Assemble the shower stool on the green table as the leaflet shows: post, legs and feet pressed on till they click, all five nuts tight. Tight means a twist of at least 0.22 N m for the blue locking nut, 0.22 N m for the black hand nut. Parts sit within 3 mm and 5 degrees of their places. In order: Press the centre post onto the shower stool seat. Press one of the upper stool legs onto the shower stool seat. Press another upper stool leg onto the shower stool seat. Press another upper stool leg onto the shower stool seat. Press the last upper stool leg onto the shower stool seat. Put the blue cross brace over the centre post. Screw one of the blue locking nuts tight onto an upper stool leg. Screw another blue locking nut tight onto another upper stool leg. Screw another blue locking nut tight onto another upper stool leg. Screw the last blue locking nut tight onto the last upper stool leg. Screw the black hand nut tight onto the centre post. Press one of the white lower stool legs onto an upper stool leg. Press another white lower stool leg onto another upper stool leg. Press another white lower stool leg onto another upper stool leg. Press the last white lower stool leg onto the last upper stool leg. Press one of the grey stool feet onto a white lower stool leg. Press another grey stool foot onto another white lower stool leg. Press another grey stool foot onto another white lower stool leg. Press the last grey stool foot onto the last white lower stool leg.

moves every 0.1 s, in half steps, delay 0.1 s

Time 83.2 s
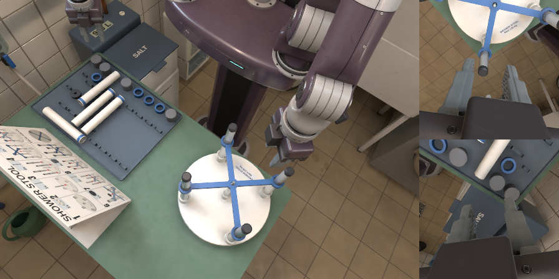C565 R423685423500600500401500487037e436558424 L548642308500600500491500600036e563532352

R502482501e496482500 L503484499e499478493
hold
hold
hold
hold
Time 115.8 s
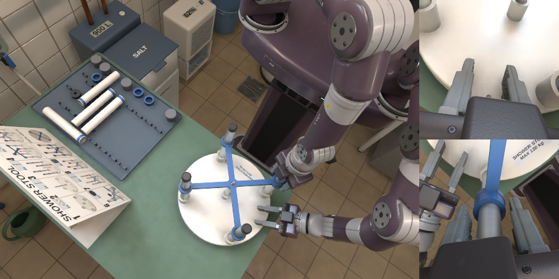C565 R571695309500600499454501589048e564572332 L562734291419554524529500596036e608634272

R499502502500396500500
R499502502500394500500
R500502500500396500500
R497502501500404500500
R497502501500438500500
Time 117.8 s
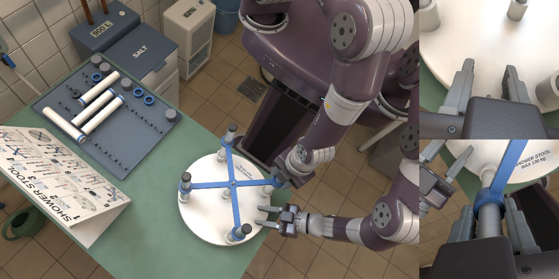C565 R571695309500600499447501585037e564572332 L562734291419554524529500596036e608634272

R497502501500606500500
R497502501500608500500
R497502501500608500500
R497502501500608500500
R497502501500610500500
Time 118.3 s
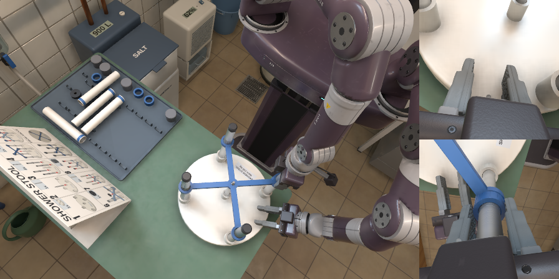C565 R571695309500600499538501593038e564572332 L562734291419554524529500596036e608634272

R500502500500610500500
R500502500500586500500
R498502499500544500500
R497502501
hold
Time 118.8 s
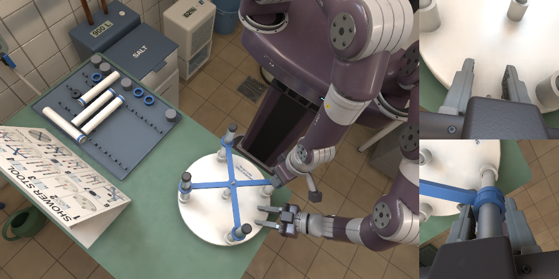C565 R571695309500600499587500549038e564572332 L562734291419554524528500596036e608634272

hold
R497502501500502500512
hold
R497502501500502500500
hold
R497488501
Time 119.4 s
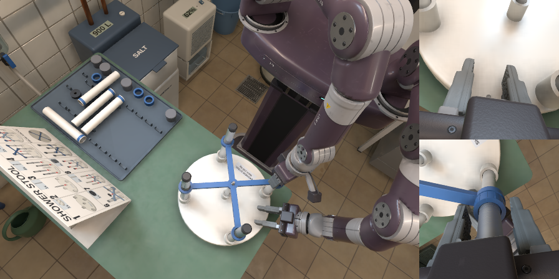C565 R571695309500600499588500548050e564572332 L562734291419554524529500596036e608634272

R497462501
R500432500
R500412500
R499404502503496499500
R497406503503492497500
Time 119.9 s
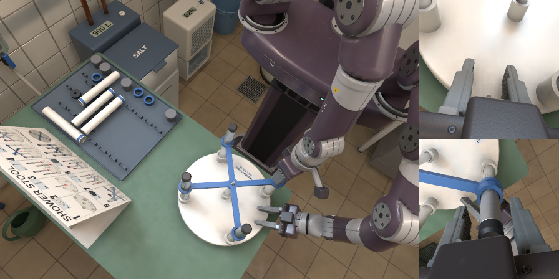C565 R571683309500600499588500548050e563562337 L561734290419554524529500596036e608634272

R478426506507482494500
R450454509513472490500
R422484514516468489500
R402502518514470489500
R393516525511472490500
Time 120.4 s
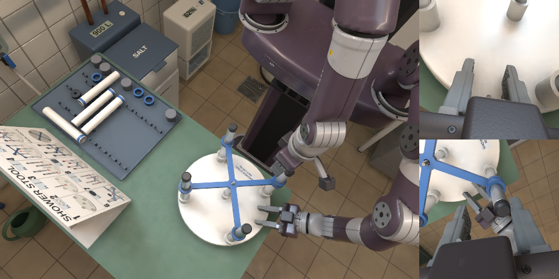C565 R561667311506600507578491562050e553551342 L562734291419554524529500596036e608634272

R394524532509474491500
R397528540509476491500
R399530545506478492500
R402532549503478493500
R406534555503478493500
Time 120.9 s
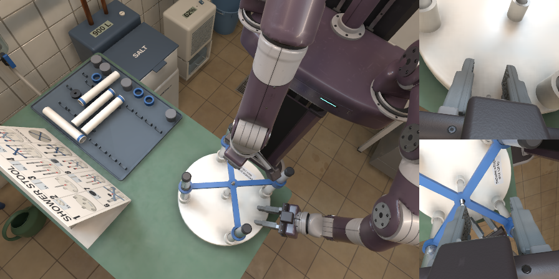C565 R534673319513598517560479577050e533555340 L562734291419554524528500596036e609634272

R408536560501478492500
R411538563501480492500
R416538568501480494500
R420536572499480493500
R423536575498480495500
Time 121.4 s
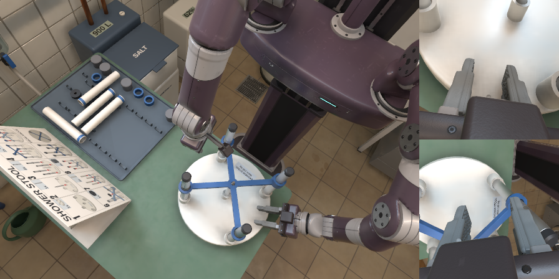C565 R510683334518596521543473586050e513563344 L561734291419554524528500596036e609634272

R422538577498480495500
R428538580497480497500
R431538581497480497500
R435540583495480498500
R437542584493480497500
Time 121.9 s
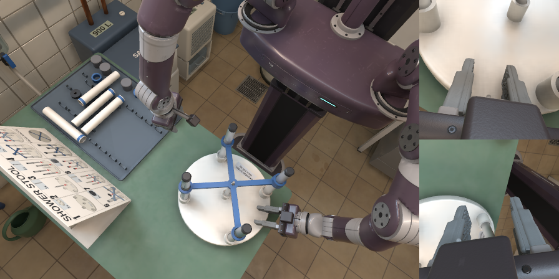C565 R491693355520596521526474593050e494572355 L561734291419554524528500596036e609634272

R441542585490480498500
R444544587487480499500
R449548587485480500500
R451552586484480502500
R455558583482480505500
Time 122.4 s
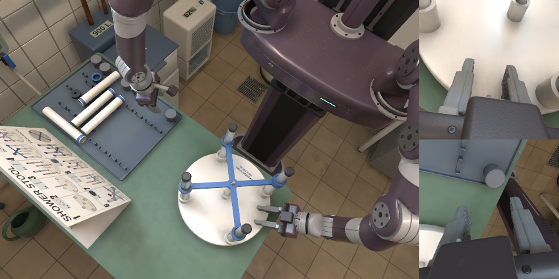C565 R475705377521597514508484598050e479582375 L561734291419554524528500596036e609634272

R458564580482478512500
R464568572484478517500
R470570559486482522500
R478562540491486525500
R487546525496488520500
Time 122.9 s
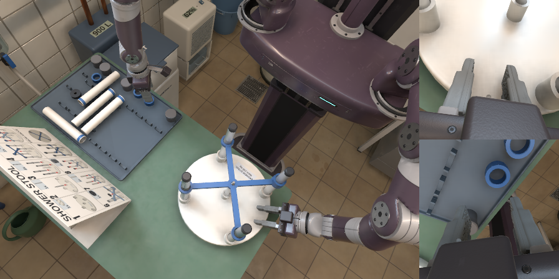C565 R465723397510600502491499600050e472597396 L561734291419554524528500596036e609634272

R493526510498492514500
R497510503
hold
hold
hold
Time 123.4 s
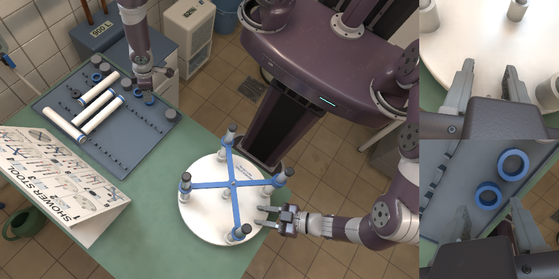C565 R463730400500600500486500599050e473603400 L561734291419554524528500596036e608634272

hold
R501498498
R503498497
hold
hold
hold
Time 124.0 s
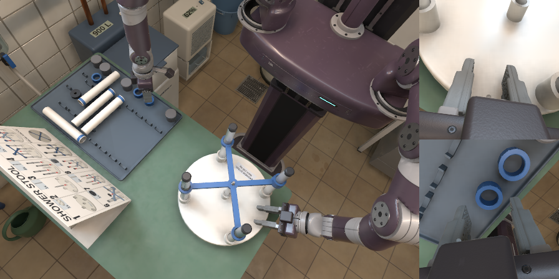C565 R463729400499600500486500599050e473603400 L561734291419554524529500596036e608634272

R501510498
R501522498
R502532501
R502536501
R503530499
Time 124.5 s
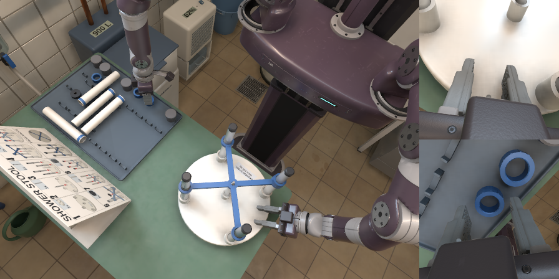C565 R463735400500600500486500599050e473607400 L561734291419554524528500596036e608634272

R501520498
R500510500
hold
hold
hold
R503498499500500500460
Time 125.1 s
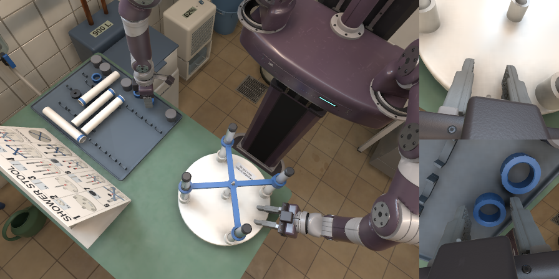C565 R463739400499600500486500599050e473613400 L561734291419554524528500596036e608634272

R503498499500502500460
R503498499500500500464
hold
R502486501
R502466501
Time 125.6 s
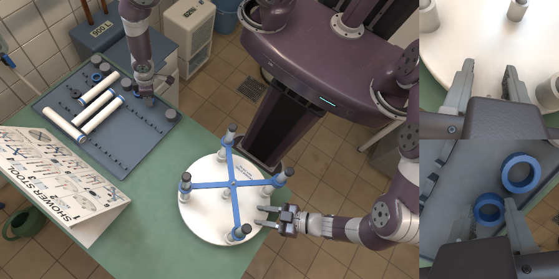C565 R463739400500600500486500599037e473613400 L561734291419554524528500596036e608634272

R503448497501492498500
R507438490502478496500
R514432478502456490500
R523426462504436486500
R528422447505424485500e496426439 Le497504501
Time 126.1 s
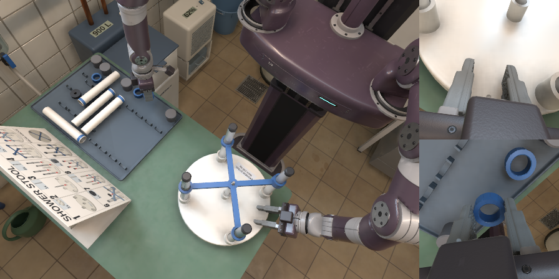C565 R464726398502600501469500595037e473600397 L561734291419554524529500596036e608634272

R535424437505418483500
R540430430505420485500
R542436425504422486500
R543438423504424486500
R544442421504428486500
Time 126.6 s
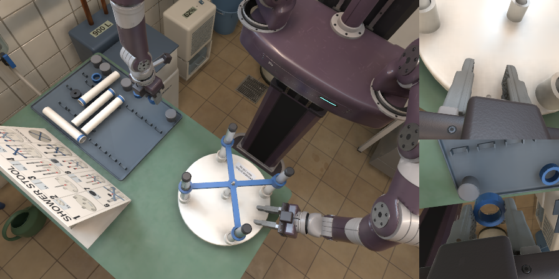C565 R472707381510599511415503552037e477581378 L561734291419554524529500596036e608634272

R544444419501428487500
R544446419500430489500
R545448417500432491500
R548450416500432491500
R550454417498432490500
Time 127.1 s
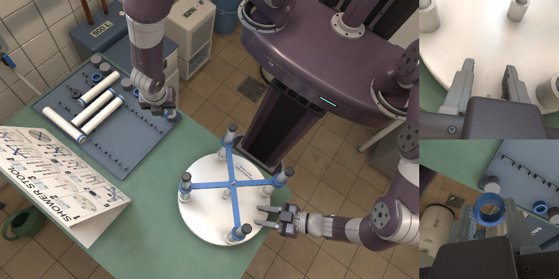C565 R482694362509598520401510497037e491568357 L561734291419554524529500596036e608634272

R551454415498434490500
R551456415496434489500
R552458416496434489500
R553460414495434491500
R554460412495434491500
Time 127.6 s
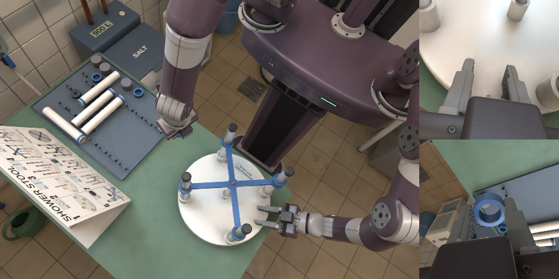C565 R495681340503597522422516440037e509559344 L561734291419554524529500596036e608634272

R555460415493434490500
R556460413493434490500
R556464413493434490500
R558466412493434490500
R558466412491432491500
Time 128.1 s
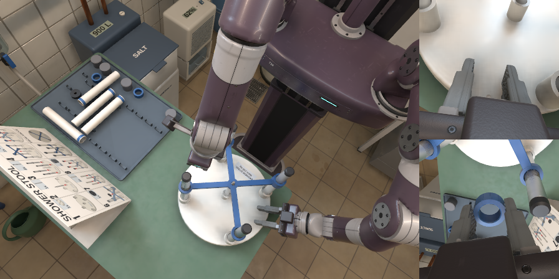C565 R511670314497598517477516404037e525554338 L561734291419554524528500596036e608634272

R558468412491430491500
R559472410491428491500
R560476408491426491500
R562484409491422490500
R560492413491416490500
